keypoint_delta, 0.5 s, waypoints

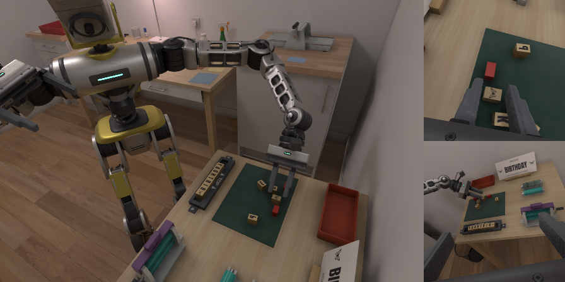R -365 244 447, 86 46 -21, -32 15 -94, 110. L 142 554 434, -33 71 -63, -88 0 47, 31. Base. Camera 605, -5 64 77, 100 8 0

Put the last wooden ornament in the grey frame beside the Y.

R500500500 L499520498498498501498499500 B500500500
